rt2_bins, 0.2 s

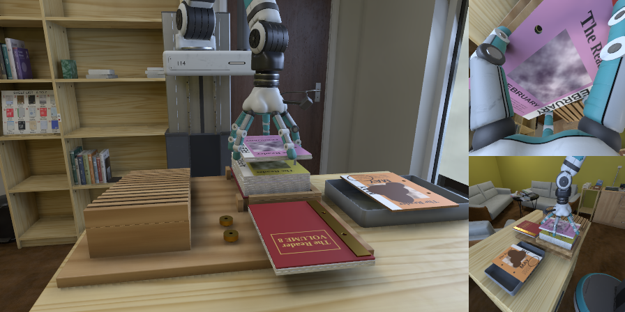R 503 159 125, -1 -3 -100, 4 -100 3, 152, tips 0 -89 146, 112 -36 129, 42 69 149, -43 70 148, -112 -36 130. Base. Camera 1215 17 303, -96 10 -26, 10 99 -1

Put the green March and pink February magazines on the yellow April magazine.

0 128 128 126 128 128 128 34 128 128 128 128 128 128 129 127 127 127 128 128 128 128 128 128 128 128
